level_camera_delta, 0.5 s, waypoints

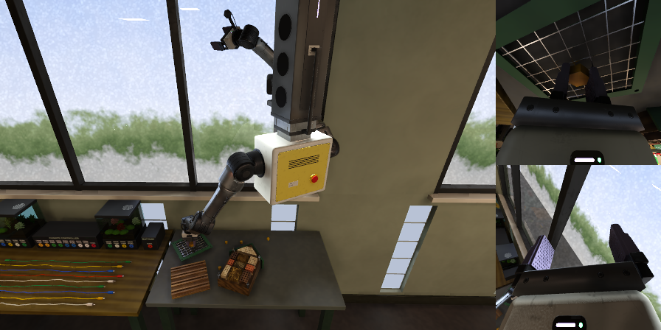R -130 -22 1303, -78 1 62, 50 -59 63, 94. L -368 1156 1198, 0 100 0, 100 0 7, 29. Base. Camera 1189, 0 44 90, 100 0 0

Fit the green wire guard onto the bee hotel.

R500500500 L547419466501489500472 B500500500
